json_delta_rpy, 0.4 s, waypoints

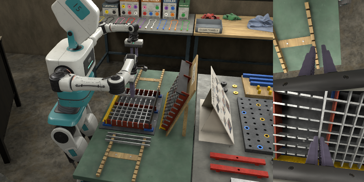R 391 48 100, 0 0 -100, -8 -100 0, 4. L 350 421 162, 0 0 -100, -100 7 0, 18. Base. Camera 643 -1403 1082, -13 83 -54, 99 14 -2

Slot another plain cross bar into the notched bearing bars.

{"right": {"position": {"x": 0.2, "y": -0.3, "z": -20.9}, "rotation": {"roll": -0.5, "pitch": 0.0, "yaw": 0.0}, "grip": 0.00}, "left": {"position": {"x": -0.1, "y": -0.1, "z": 0.1}, "rotation": {"roll": 0.1, "pitch": 0.0, "yaw": 0.0}}}
